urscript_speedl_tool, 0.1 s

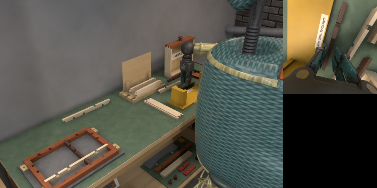R 276 817 1545, 1 100 -1, -69 1 72, 25. Base. Camera 876, -1 51 86, 100 2 0

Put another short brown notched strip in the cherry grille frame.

speedl(in_tool([0.007, -0.002, 0.098, 0.00, 0.00, 0.00]), a=5)
rq_move(197)
set_base([0.000, 0.000, 0.00])
